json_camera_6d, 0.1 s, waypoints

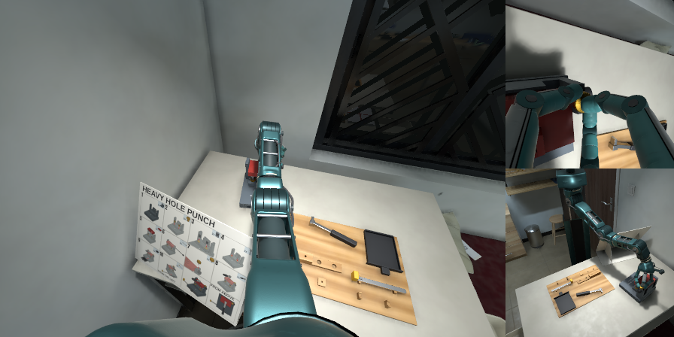R 115 -38 861, 50 41 76, 75 24 -62, 11, tips 0 -19 152, -2 -1 141, -18 10 152. Base. Head 34 46. Camera 742, 0 -70 -71
{"arm": {"position": [0.115, -0.038, 0.861], "rotation": [0.437, -0.879, 0.191, 0.749, 0.238, -0.619], "gripper": 0.011, "thumb": [0.000, -0.019, 0.152], "index": [-0.002, -0.001, 0.141], "middle": [-0.018, 0.010, 0.152]}, "base": [0.000, 0.000, 0.000], "head": [0.596, 0.794]}

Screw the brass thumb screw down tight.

{"arm": {"position": [0.115, -0.037, 0.861], "rotation": [0.592, -0.799, 0.105, 0.591, 0.342, -0.730], "gripper": 0.000, "thumb": [0.000, -0.002, 0.144], "index": [-0.003, -0.001, 0.141], "middle": [0.003, -0.002, 0.140]}, "base": [0.000, 0.000, 0.001], "head": [0.590, 0.794]}
